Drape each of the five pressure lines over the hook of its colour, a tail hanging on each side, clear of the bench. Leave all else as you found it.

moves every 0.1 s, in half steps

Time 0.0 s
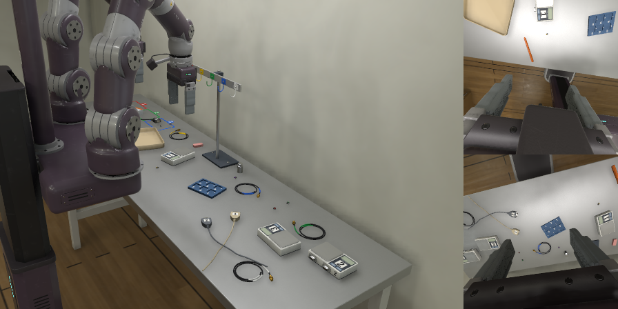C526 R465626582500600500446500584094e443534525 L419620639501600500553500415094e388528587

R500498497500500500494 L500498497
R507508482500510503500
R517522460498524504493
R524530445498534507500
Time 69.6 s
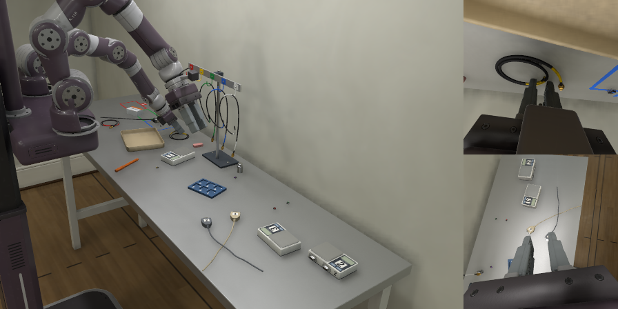C526 R480635561547582466441500419027e407538563 L453708733554581523461500592016e389608689

L504498495500490500500
L481496503502474499500
L471496500502464499500
L473498492500462500500
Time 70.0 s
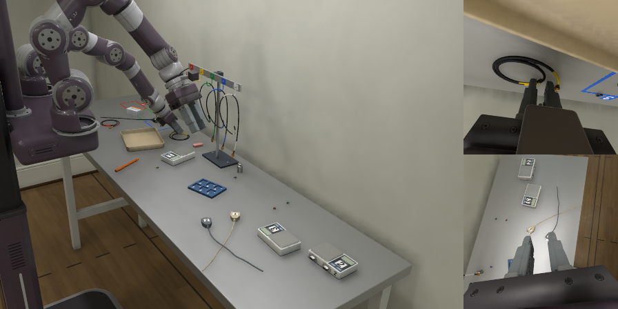C526 R480635561546582466441500419027e407538563 L449708733549581534444500583016e388608684

L481502489500464500500
L486502490500466500484
L491500494500478500500
L493498500
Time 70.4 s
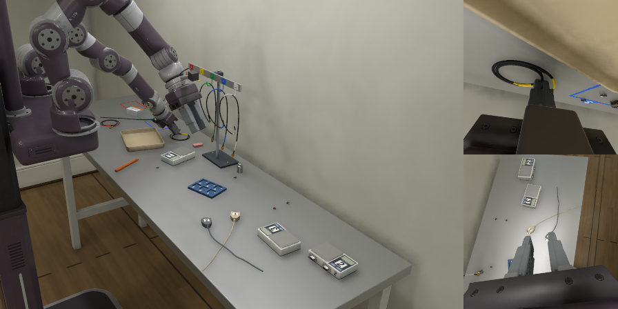C526 R481635561546582466441500419027e407538563 L447709732541581542428500570001e385613676

hold
hold
hold
hold
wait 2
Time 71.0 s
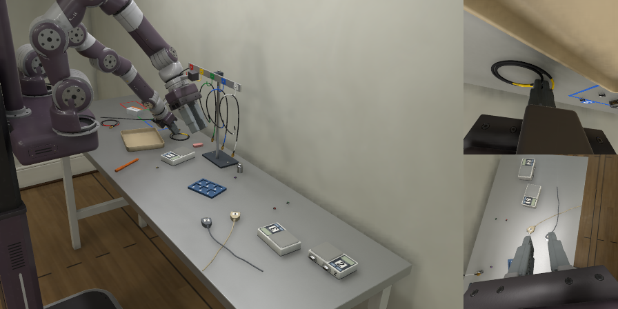C526 R480635561546582466441500419027e407538563 L447709732541581542429500570001e385613676

L501474497
L502444496
L507418496
L508404497502502499500
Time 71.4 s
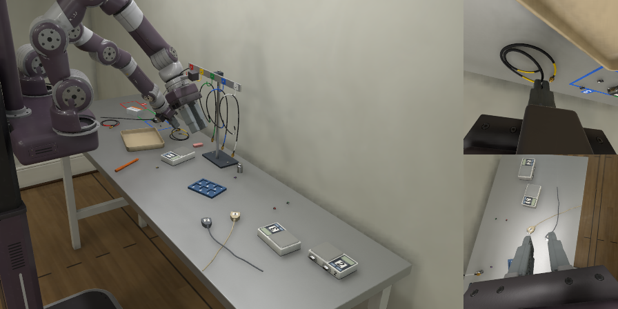C526 R480635561546582466441500419027e407538563 L447699731541581542429500570001e385603675

L505396504504510499500
L501396509507520500500
L496400512509528499500
L493406514511534498500
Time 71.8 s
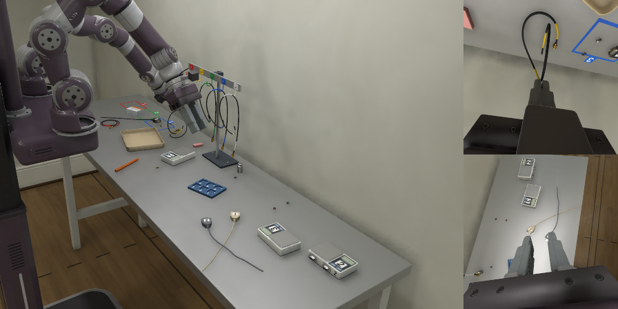C526 R480635561546582466441500419027e407538563 L448677733548578541439496579001e383583677

L490410514511536498500
L491410511511534498500
L488408508509534496500
L485408503509536496500
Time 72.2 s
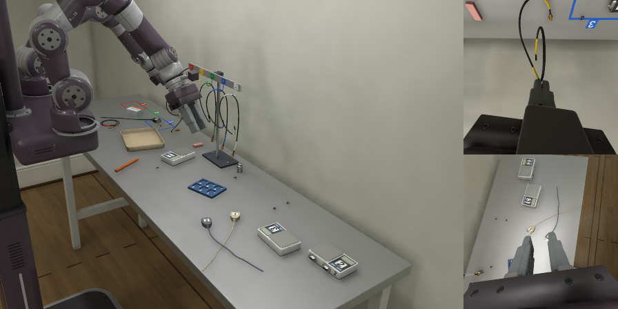C526 R480635561546582466441500419027e407538563 L447658736559574533460490591001e378566680

L480410499509536499500
L474410493509536499500
L470412484509536499500
L469416472507536500500
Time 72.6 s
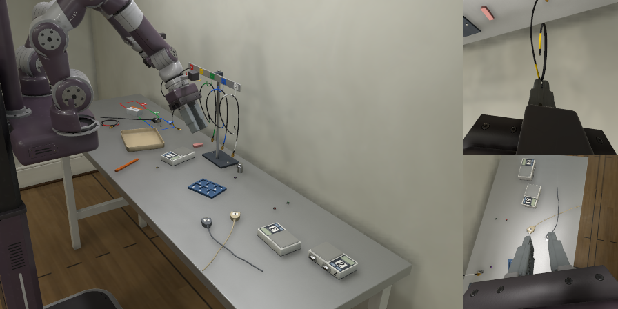C526 R480635561546582466441500419027e407538563 L442639735567571522486483598001e370554679

L471424457506536501500
L478434442507536503500
L493448428509536503500
L507460413509536503500
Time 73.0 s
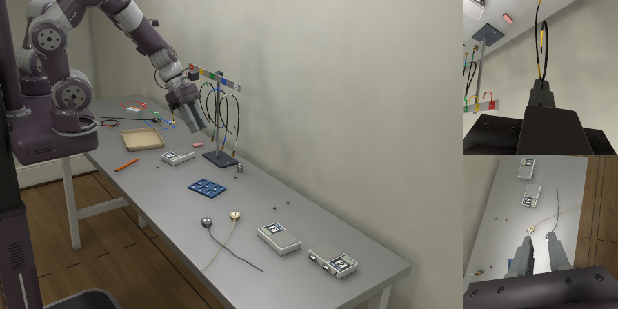C526 R480635561546582466441500419027e407538563 L438625723570571509511477597001e364544672

L520472407508536504500
L529482406509536506500
L533490406512536507500
L536494406512536507500
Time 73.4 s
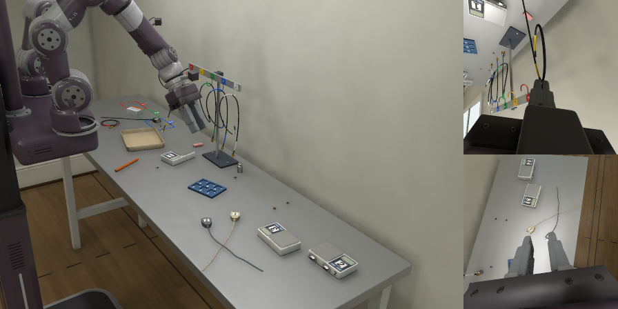C526 R480635561546582466441500419027e408538563 L444621703567574497537470588001e365540664

L537496408512534507500
L537496408514534507500
L537496408516534506500
L537496408515532504500
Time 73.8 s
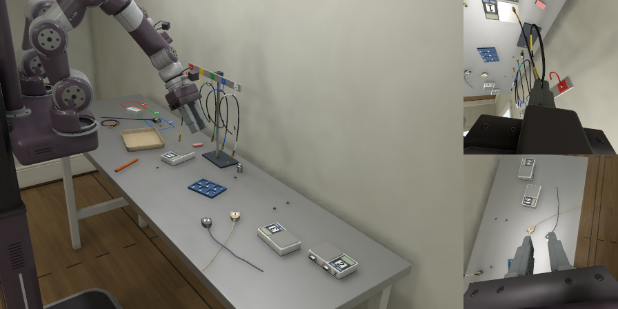C526 R480635561546582466441500419027e408538563 L453621684561578489559464572001e369539657

L537496408517532503500
L535496416517530503500
L520496448510518501500
L504496481503506501500
